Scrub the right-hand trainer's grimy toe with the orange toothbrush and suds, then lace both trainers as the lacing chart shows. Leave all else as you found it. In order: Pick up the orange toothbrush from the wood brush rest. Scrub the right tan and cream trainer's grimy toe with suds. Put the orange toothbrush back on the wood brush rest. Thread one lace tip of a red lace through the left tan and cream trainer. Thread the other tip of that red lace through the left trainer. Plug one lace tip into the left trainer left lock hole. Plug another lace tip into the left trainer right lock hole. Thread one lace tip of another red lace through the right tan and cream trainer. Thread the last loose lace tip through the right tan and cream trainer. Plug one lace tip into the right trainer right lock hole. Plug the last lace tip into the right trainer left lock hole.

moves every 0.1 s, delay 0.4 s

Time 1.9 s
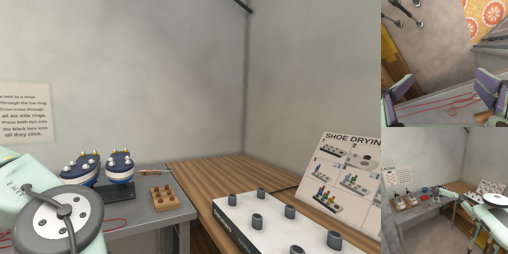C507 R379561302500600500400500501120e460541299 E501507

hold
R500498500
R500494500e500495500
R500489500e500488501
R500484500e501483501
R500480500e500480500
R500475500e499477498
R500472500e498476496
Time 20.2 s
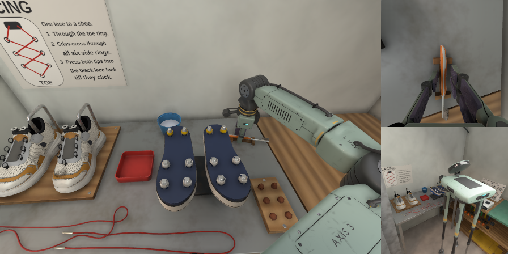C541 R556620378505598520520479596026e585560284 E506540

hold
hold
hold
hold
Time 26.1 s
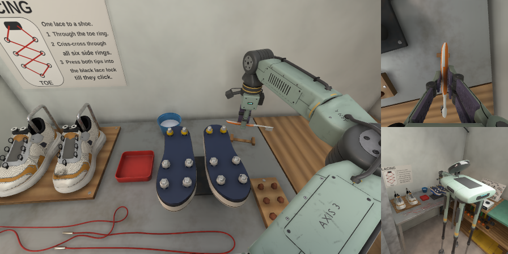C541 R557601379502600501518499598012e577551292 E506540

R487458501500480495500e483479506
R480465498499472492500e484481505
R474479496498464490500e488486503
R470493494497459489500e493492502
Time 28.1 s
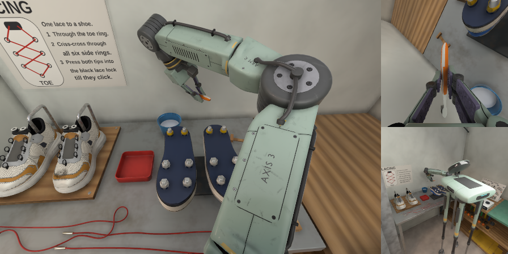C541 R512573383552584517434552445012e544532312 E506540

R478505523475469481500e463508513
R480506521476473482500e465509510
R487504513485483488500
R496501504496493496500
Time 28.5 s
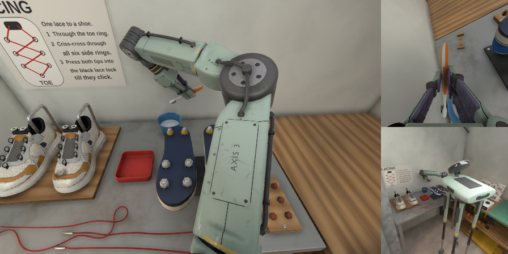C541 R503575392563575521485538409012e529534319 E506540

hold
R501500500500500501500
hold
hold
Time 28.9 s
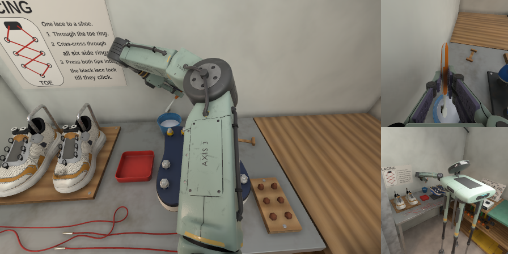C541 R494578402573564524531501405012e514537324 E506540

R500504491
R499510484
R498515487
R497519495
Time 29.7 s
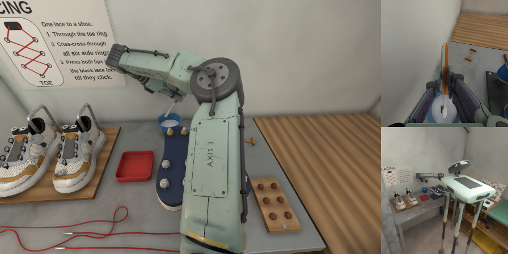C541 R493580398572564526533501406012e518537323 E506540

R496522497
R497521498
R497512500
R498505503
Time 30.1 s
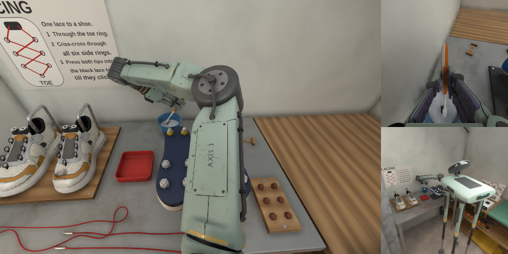C541 R492591396572564525533500406012e518541325 E506540

R499500505
R499500505
R498500504
R498499504
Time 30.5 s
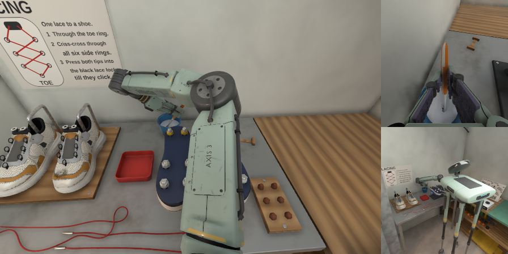C541 R491599395572564525533500406012e518545327 E506540

hold
hold
hold
R503487500
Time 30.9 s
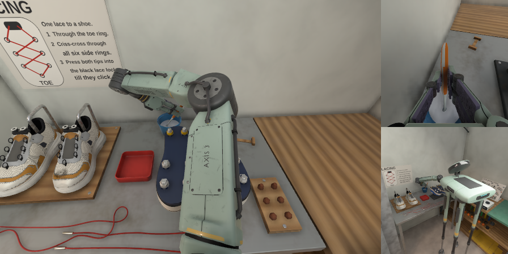C541 R490599397572565525533500406012e517546327 E506540

R505474500
R506468499e502482493
R505469499
R505468499
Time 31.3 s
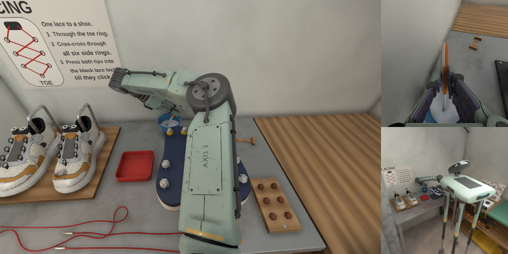C541 R490599398572564525533500406012e516546327 E506540

R502471495500500501500
R487483479501501506500
R471496462503501511500e511487491
R462503453504501514500e511489492
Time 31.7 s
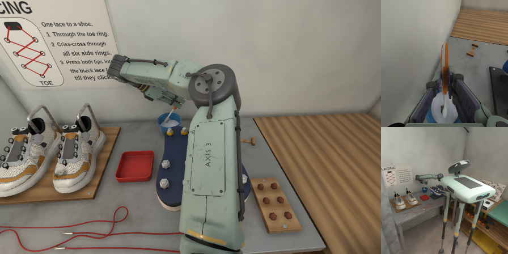C541 R492587398572565526533501406012e517540325 E506540

R460505451503502515500e510494494
R461506452502502515500e508498497
R460507452502502515500e506500499
R459507450502503516500e504501500
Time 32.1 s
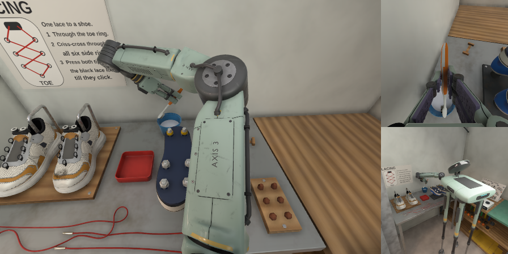C541 R489579392568568526533504406012e520534321 E506540

R461506452502503516500e501501500
R460506452502502516500e499501501
R460506452502502516500e495501502
R460506452501503516500e492502503
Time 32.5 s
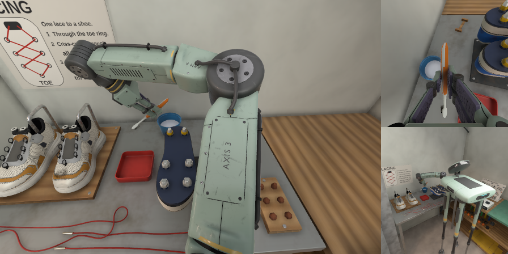C541 R470581368550581530529518406012e524532319 E506540

R459507451501503516500e489502503
R459507451501502516500e485508507
R461508453501502515500e482518513
R471519465500502511500
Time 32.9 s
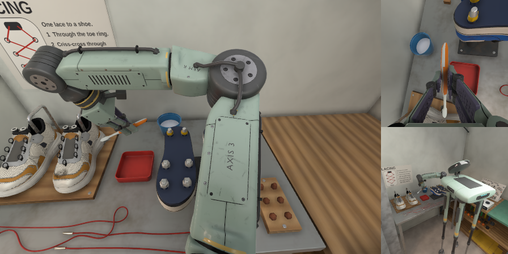C541 R453584348532589533520528406012e523532320 E506540

R482529479500501507500
R491522489
R498508496499500502500
hold
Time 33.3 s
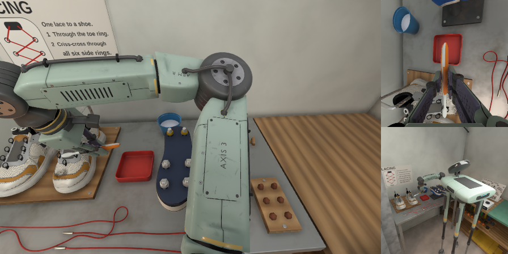C540 R436586328512593535510534406012e517535323 E506540

hold
R501509500
R503517499500501500500
R503516499
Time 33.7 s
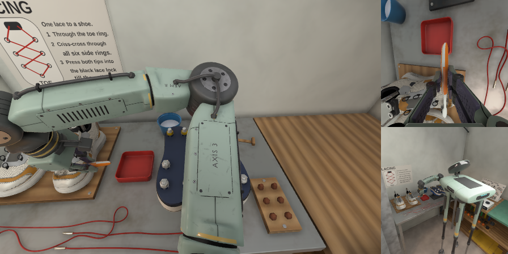C541 R431594322507593535507534406012e514540325 E506540

R501510500
R500505501501504502500
R500503501501506502500
R500501501500502500500
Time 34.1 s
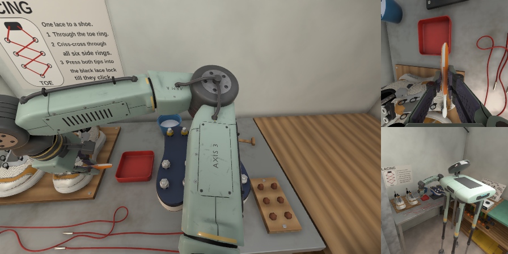C541 R432598322507594534506534406012e515542326 E506540

R500500500499495497500
R500500500499492496500
R500500500500493497500e500497499
R500500500500498499500
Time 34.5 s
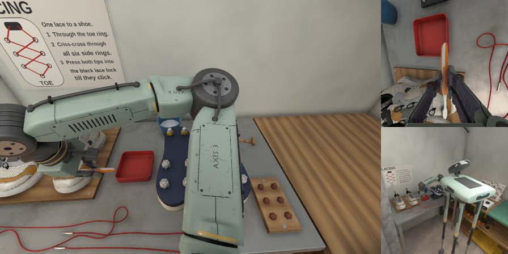C541 R432601322506594535501535406012e515543326 E506540

R500500500501505502500
R500501500501508503500
R500501500500507503500
R500500500500502501500
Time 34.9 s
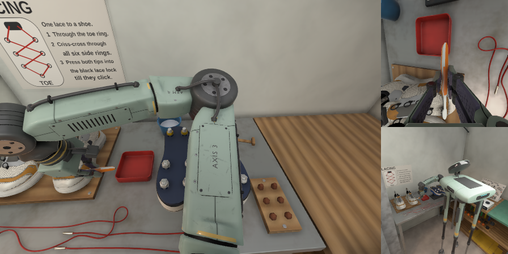C541 R432601322507594534510534406012e515543326 E506540

R500500500500495498500
R500500500499492497500
R500500500499492497500
R500500500500499499500
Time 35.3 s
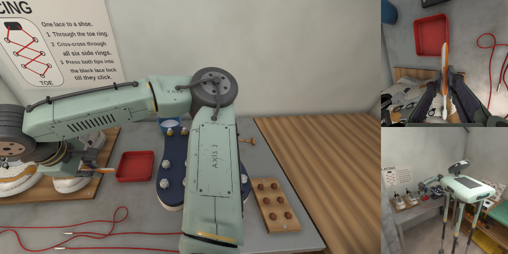C541 R432601322507594535503535406012e515543326 E506540

R500500500501505502500
R500500500501508503500
R500500500500508503500
R500500500500502500500
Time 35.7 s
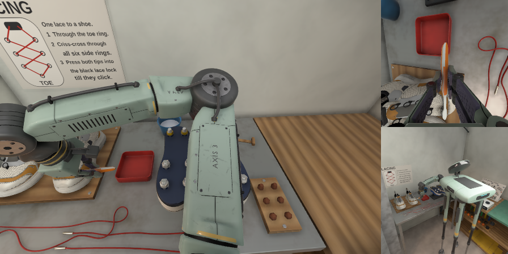C541 R432601322506594534511533406012e515543326 E506540

R500500500500495498500
R500500500500491497500e501498499
R500501500499492497500
R500500500500499499500
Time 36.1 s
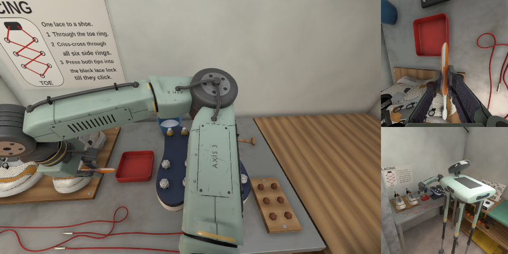C541 R432601322506594534501534406012e515543326 E506540

R500500500500505502500
R500500500500508503500
R500501500500508503500
R500501500500502501500
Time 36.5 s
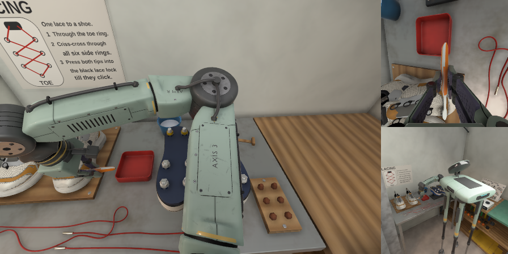C541 R432601322507594535510534407012e515543326 E506540

R500500500500495498500
R500500500500491497500
R500500500500492497500
R500500500500499499500
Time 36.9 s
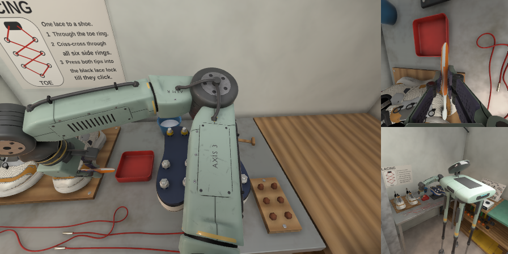C541 R432601322507594534501534406012e515543326 E506540

R500500500500505501500
R500500500500508503500
R500500500501508503500e500495498
R500500500500502501500
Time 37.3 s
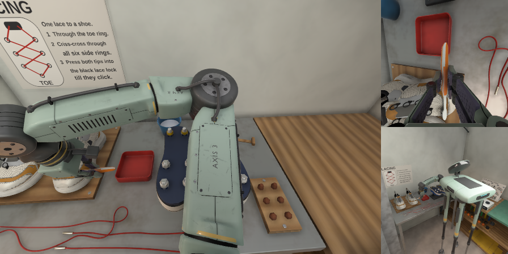C541 R432601322506594535511534407012e515543326 E506540

R500500500500495498500
R500501500499492497500
R500501500499492497500
R500500500500498499500
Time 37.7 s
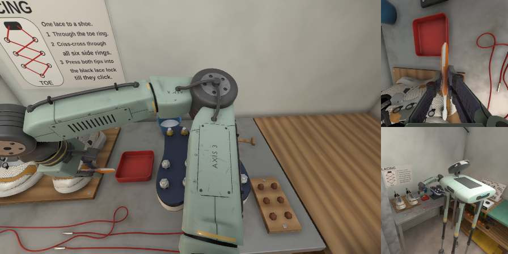C541 R432601322506594534502534406012e515543326 E506540

R500500500501505502500
R500500500501508503500
R501500500500508503500
R500500500500502500500
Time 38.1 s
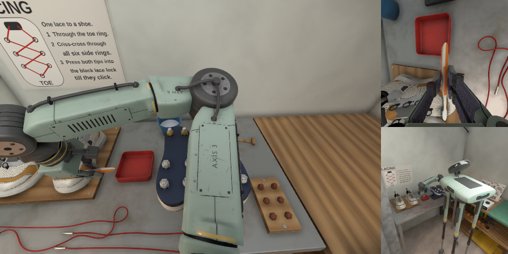C541 R432601322506594534511533406012e515543326 E506540

R500500500500495498500
R500500500500492497500
R500500500499492497500
R500500500499498499500
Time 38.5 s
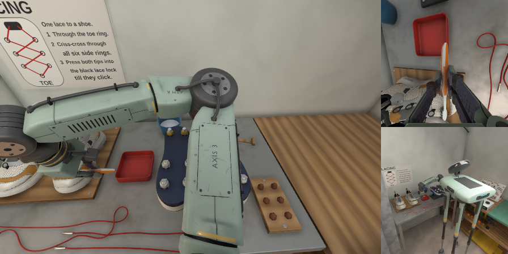C541 R432601322507594534501534406012e515543326 E506540

R500501500500505502500
R500501500501508503500e501496498
R500500500501508503500
R500500500500502501500
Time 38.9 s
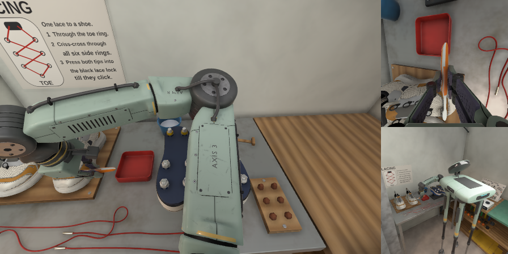C541 R432601322507594535509534406012e515543327 E506540

R500500500499495498500
R500500500499492497500
R500500500500493497500
R500500500501498500500
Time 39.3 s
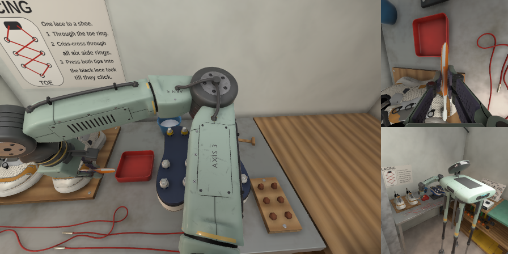C541 R432601322507594535501535406012e515542326 E506540

R500500500501505502500
R500500500500508503500
R500500500500508502500
R500500500500502500500
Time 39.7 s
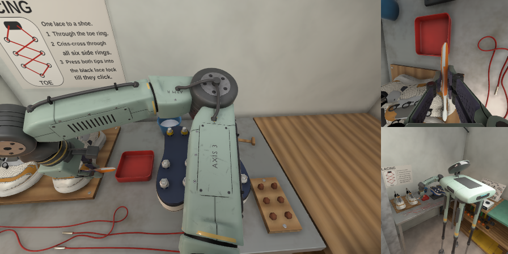C541 R432601322507594534511534406012e515543326 E506540

R500500500500495498500
R500501500499491497500
R500501500499492498500
R500500500500499500500
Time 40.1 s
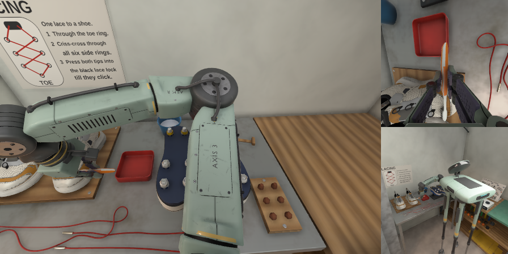C541 R432601322507594534501534406012e515543326 E506540

R500500500501505502500e499495498
R500500500501508502500
R500500500500507502500
R500500500500502501500
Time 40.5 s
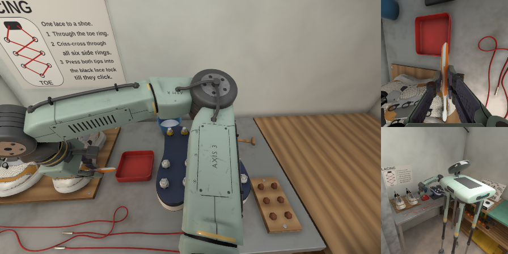C541 R432602322506594534511533406012e515544327 E506540

R500500500500496499500
R500500500499492497500
R500500500499492497500
R500500500500498499500
